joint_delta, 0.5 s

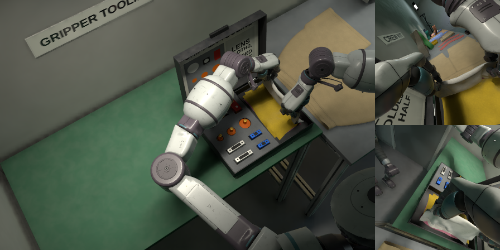R joints 132 42 -87 105 114 -76 -43, 663 -58 99, 6 -16 -99, -26 95 -17, 0, tips 20 49 154, 30 64 155, 6 62 155. L joints 122 37 -76 89 105 -54 -23, 832 -15 129, 7 -24 -97, -33 91 -25, 0, tips 21 -51 151, 31 -67 154, 6 -65 152. Torso joints 285. Base. Camera -41 510 1490, 48 -10 -87, -27 -96 -4

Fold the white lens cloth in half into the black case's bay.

R497492500503494506510500t504527490i499483492m501491495 L493513504509502498493500t502484494i498512495m500502499 B500500500
